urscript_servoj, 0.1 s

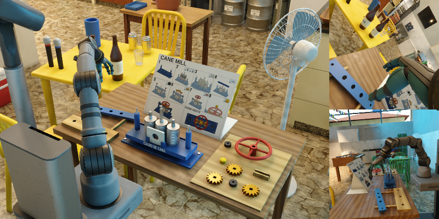R joints -47 37 -6 57 -23 59 35, 524 350 205, 2 -14 -99, 98 21 -1, 73, tips 13 -3 104, 18 82 106, 3 82 106. Torso joints 474. Base. Camera -652 -720 985, 72 46 -52, 53 -85 0
servoj([-0.8177, 0.6384, -0.1119, 0.9884, -0.3979, 1.0377, 0.6051])
rq_move(24)
set_thumb([0.013, -0.003, 0.104])
set_index([0.018, 0.082, 0.106])
set_middle([0.003, 0.082, 0.106])
set_torso([0.474])
set_base([0.000, 0.000, 0.0000])

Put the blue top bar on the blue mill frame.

servoj([-0.8193, 0.6390, -0.1129, 0.9955, -0.3999, 1.0313, 0.6091])
rq_move(26)
set_thumb([0.013, -0.002, 0.104])
set_index([0.018, 0.080, 0.106])
set_middle([0.003, 0.080, 0.106])
